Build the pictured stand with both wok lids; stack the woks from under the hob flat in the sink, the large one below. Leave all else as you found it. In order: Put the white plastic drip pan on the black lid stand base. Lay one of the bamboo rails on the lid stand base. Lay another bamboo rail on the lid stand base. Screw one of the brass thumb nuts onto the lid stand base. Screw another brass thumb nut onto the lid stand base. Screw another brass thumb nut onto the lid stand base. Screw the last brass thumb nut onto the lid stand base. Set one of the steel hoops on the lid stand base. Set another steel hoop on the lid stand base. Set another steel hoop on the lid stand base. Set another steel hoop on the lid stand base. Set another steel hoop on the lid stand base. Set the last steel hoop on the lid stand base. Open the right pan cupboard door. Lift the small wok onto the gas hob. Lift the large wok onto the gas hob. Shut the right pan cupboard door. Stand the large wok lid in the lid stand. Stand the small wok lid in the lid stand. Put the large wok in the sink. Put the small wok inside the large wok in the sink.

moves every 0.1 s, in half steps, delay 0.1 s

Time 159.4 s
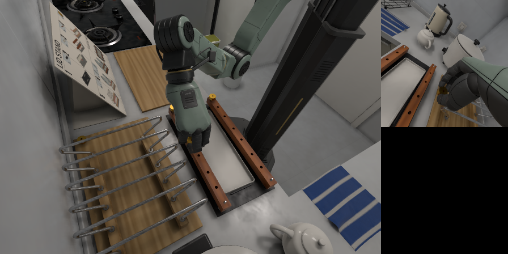C551 R511614329499600500540500408017t519539648i531575650m508574649r486551567e544603408

R603514477500464498500
R603514477500466498500
R601512476500466498500
R603514477500464498500
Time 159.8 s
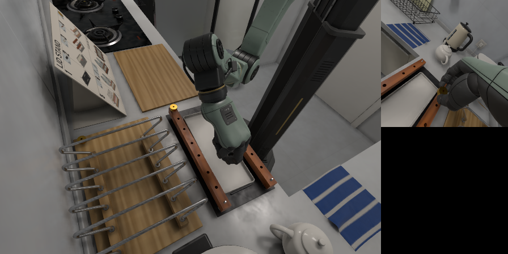C551 R533617324499600500562500422017t519539648i531575650m508574649r486551567e552605405

R603514477500464498500
R601514476500466498500
R601512476498466498500
R599514478498466500500
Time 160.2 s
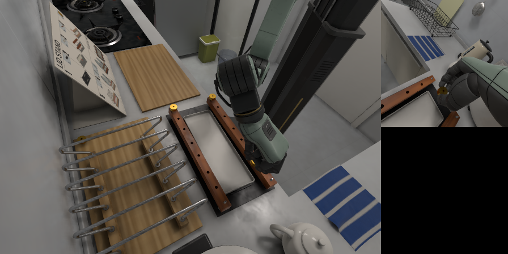C551 R556621319500600501581501441017t519539648i531575650m508574649r486551567e561605400

R581522482500472500500
R558530486500480498500
R530522492498490498500
hold
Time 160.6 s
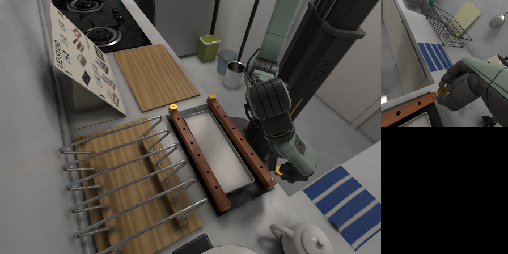C551 R572626316500600500591501458017t519539648i531575650m508574649r486551567e568605397

hold
hold
hold
hold
